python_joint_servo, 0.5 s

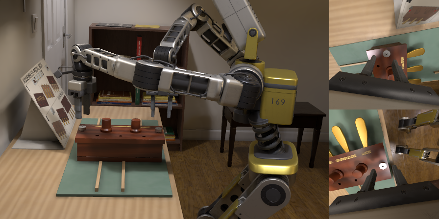R joints 132 -10 -115 92 -44 64 156, 329 105 167, 0 0 -100, -96 -26 0, 45. L joints 100 24 -95 54 98 -95 -156, 585 198 167, 0 0 -100, -11 -99 0, 45. Torso joints 348. Base. Camera 27 1531 614, 19 -94 -28, -98 -21 5
right.servo_j([2.304, -0.167, -2.010, 1.609, -0.773, 1.109, 2.715])
right.gripper.move(0.045)
left.servo_j([1.748, 0.418, -1.660, 0.945, 1.711, -1.650, -2.729])
left.gripper.move(0.045)
torso.move(0.348)
base.move(0.000, 0.000, 0.000)

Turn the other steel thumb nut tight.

right.servo_j([2.424, -0.003, -1.948, 1.778, -0.726, 1.163, 2.729])
left.servo_j([1.826, 0.564, -1.620, 1.081, 1.720, -1.746, -2.729])
